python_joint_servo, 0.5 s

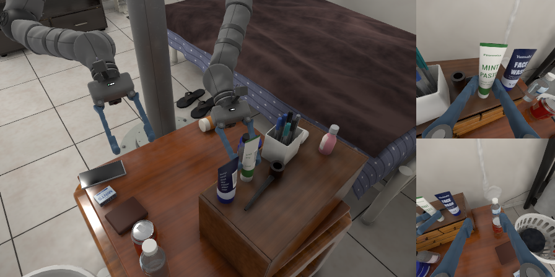R joints 26 35 -36 98 24 -59 57, 694 -252 319, 84 5 -54, 6 -100 0, 68. L joints 61 -1 -103 37 1 -38 -65, 808 -1 239, 90 -11 -42, -13 -99 -1, 33. Camera 1197 -306 812, -63 31 -71, 43 90 1
right.servo_j([0.449, 0.604, -0.631, 1.706, 0.420, -1.029, 1.001])
right.gripper.move(0.068)
left.servo_j([1.070, -0.018, -1.794, 0.649, 0.024, -0.664, -1.128])
left.gripper.move(0.033)

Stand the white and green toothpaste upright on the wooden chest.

left.servo_j([1.066, -0.021, -1.793, 0.644, 0.037, -0.663, -1.134])
left.gripper.move(0.059)
